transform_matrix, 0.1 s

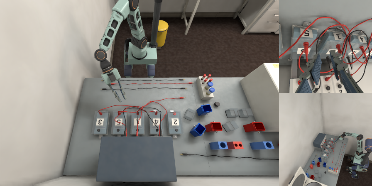R 561 -113 155, 60 36 -71, -53 85 -2, 24. Base. Camera 887 5 889, -44 0 -90, 0 100 0
matrix: -0.599 -0.532 0.599 0.561 -0.389 0.847 0.363 -0.113 -0.700 -0.015 -0.714 0.155; gripper: 0.024
base: 0.000 0.000 0.000

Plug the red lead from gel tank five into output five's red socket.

matrix: -0.544 -0.655 0.524 0.551 -0.494 0.755 0.432 -0.048 -0.679 -0.024 -0.734 0.148
